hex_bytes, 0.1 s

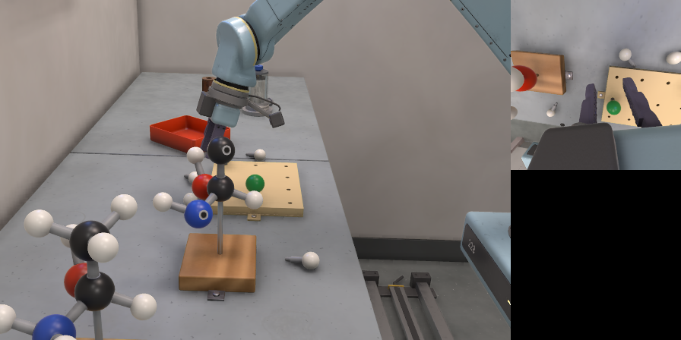R -65 344 935, -27 95 -12, -28 4 96, 36. Base. Camera 475, 1 37 93, 100 -3 0

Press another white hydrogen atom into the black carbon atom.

7C286A87D82983F72C800800800800
